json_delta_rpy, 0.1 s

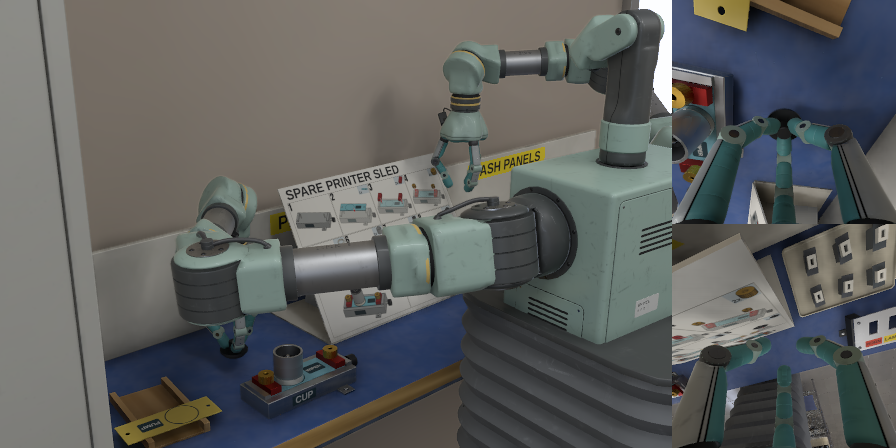R 527 -181 220, 0 0 -100, -70 -72 0, 35, tips 0 -25 146, 22 12 147, -22 13 147. L 453 397 59, 1 0 -100, 69 73 1, 10, tips 0 13 146, 11 -7 146, -11 -6 146. Base. Camera -637 947 672, 78 -54 -32, -57 -82 -1

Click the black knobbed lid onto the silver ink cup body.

{"left": {"position": {"x": -20.8, "y": -6.1, "z": 13.9}, "grip": 0.05}}
